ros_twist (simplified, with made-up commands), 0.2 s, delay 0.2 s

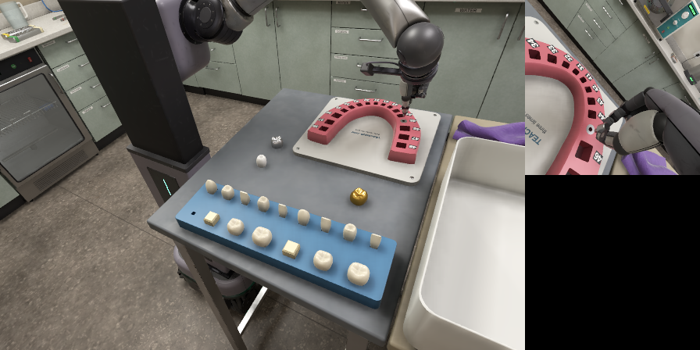R 115 -620 82, 0 1 -100, 100 -1 0, 0, tips 12 31 104, 13 50 105, 5 38 53, -8 36 47. Base. Camera -553 -708 477, 58 46 -67, 52 -84 -13

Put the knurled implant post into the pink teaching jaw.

twist: {linear: {x: 0.000, y: 0.000, z: -0.003}, angular: {x: 0.00, y: 0.00, z: 0.00}}
gripper: {position: 0.000}
thumb: {thumb_x: 0.000, thumb_y: 0.000, thumb_z: 0.000}
index: {index_x: 0.000, index_y: 0.000, index_z: 0.000}
middle: {middle_x: 0.000, middle_y: 0.000, middle_z: 0.000}
ring: {ring_x: 0.000, ring_y: 0.000, ring_z: 0.000}
cmd_vel: {linear: {x: 0.000, y: 0.000}, angular: {z: 0.00}}
